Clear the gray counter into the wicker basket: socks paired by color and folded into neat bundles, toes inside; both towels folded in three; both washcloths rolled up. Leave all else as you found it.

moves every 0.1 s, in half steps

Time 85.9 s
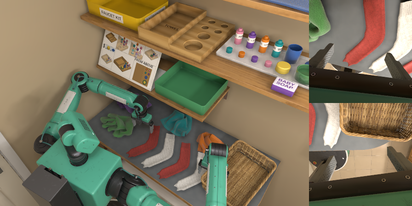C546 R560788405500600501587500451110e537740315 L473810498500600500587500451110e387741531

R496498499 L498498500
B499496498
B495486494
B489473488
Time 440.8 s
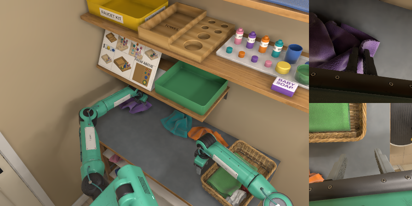C546 R551796422500600500439500421059e606742347 L471833575521593531583500444008e398771488

L499498496500500500494
hold
L500496498
hold
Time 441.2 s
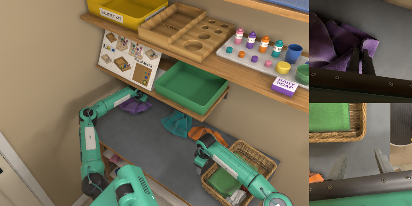C546 R551796422500600500439500421059e606742347 L471833575521593531583500444007e398771488

hold
hold
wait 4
R496498499501500502500 L494488482500498498500
R494498500505500505500 L490480465502494499500
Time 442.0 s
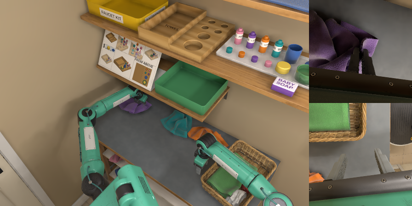C546 R551796423499600501439500421059e606742347 L470832573521593531583500445007e396770487

R492496500506500508500 L485472453502490499500
R490496500506500508500 L484470447502490499500
R487496503508500510500 L483466438502488499500e451484480
R484496504509500513500 L481464427502486499500e448484477
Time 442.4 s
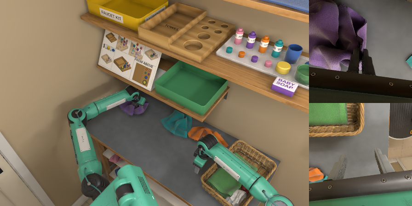C546 R548795423492600506439500421059e607744345 L467826561520591535588500452007e385767483

R486494505511500513500 L481464419501486496500e445492474
R486496505511500513500 L483466413498486493500e443500471
R484496504511500513500 L482468409496486491500e447506472
R483494504509500513500 L484468409496484491500
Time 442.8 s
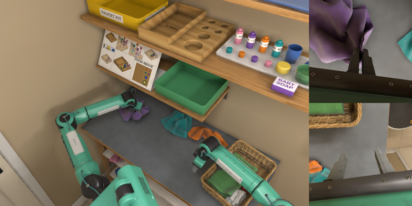C546 R545795425482597514439500421059e610747343 L463819542521591537592494462007e371767476

R483494504509500513500 L487468410496484491500
R484496504511500513500 L491468411496486491500
R484494504511500513500 L495466414496486491500
R484494504511500513500 L500462418494484490500
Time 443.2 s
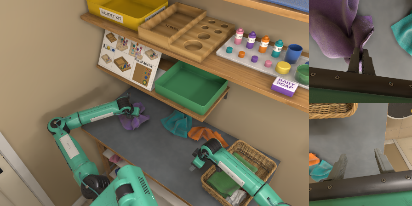C546 R542794426474594520439500421059e611750341 L461813525523590538595488472007e362770470

R484494504511500513500 L505454423493484486500
R484494504509500513500 L508450426492486484500
R484494504509500513500 L511442424490486483500
R484494504511500515500 L513436425490486483500
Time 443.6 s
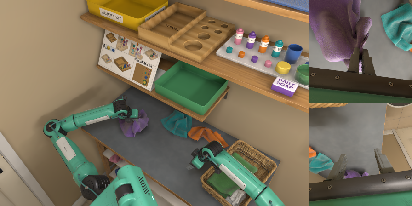C546 R538793428464589528439500421059e613754339 L463800507530589535595473486006e358771467

R485494502511500515500 L517432430490486481500e499484496
R485494502511500513500 L519430433490484481500e503476497
R484494504511500513500 L522424435490484481500
R484494504511500513500 L525422442490486483500
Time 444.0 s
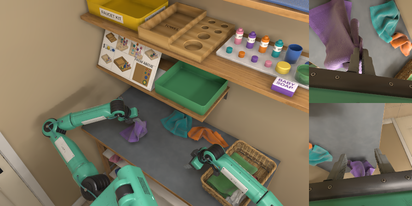C546 R534792429455582535439500421059e615758337 L467785493539586533591459499006e358767466

R484492504509500513500 L528424447490488483500
R484492504509500513500e506512493 L528426453488490483500
R484494504511500513500 L527424457485492484500
R485494502511500513500 L529420458485494484500
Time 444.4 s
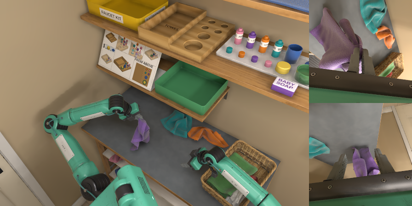C546 R531791431448576540439500421059e616761336 L473770485546584529586450509006e362759467

R485494502511500513500 L531420458485494484500e524458504
R484492504511500513500 L531418460485494484490e524456502
R484492504509500513500 L528418462487494484500e524460502
R484492504509500513500 L530416464485494484500e527458500
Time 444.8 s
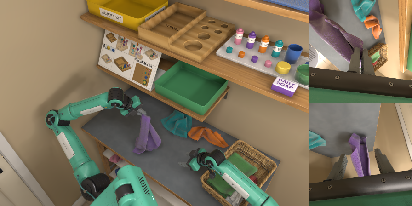C546 R527789432440566546439500421059e617765335 L480751476555581522578441520005e367750468

R485494502509500513500 L529418466485494484500
R487494503509500513500 L526420469487496486500
R487492501510500511500 L523428473489496487500
R489494501508500510500 L520436476491496487500
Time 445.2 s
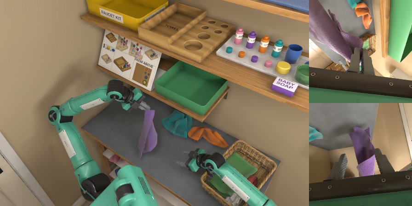C546 R525788433436558549439500421059e618770334 L486736471561577517572436528005e373742468

R489494501506500508500 L517444482492496490500e518472494
R492496500504500507500 L514456487494496492500
L506474491
R499498498
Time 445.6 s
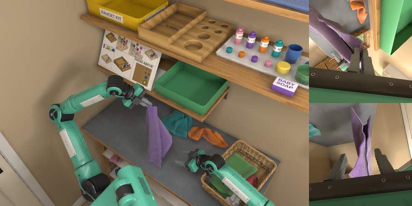C546 R523788434433553551439500421059e618772334 L489727468565574515568434533005e375737467

hold
hold
hold
hold
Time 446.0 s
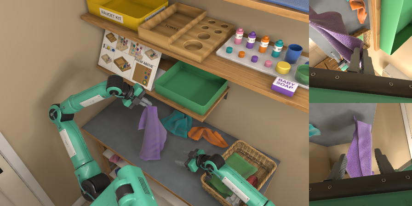C546 R523788434433553551439500421059e618772334 L489727468565574515568434533005e375737467

L500500498
hold
hold
hold
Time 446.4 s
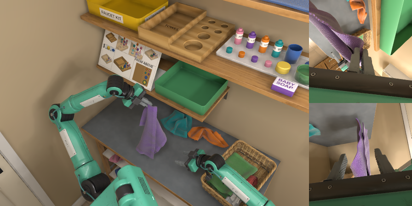C546 R523788434433553551439500421059e618772334 L489727468565574515568434533005e375737467

L499498496
hold
hold
hold
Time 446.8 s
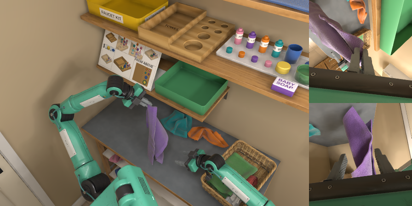C546 R523788434433553551439500421059e618772334 L489727468565574515568434533005e375737467

hold
hold
hold
hold
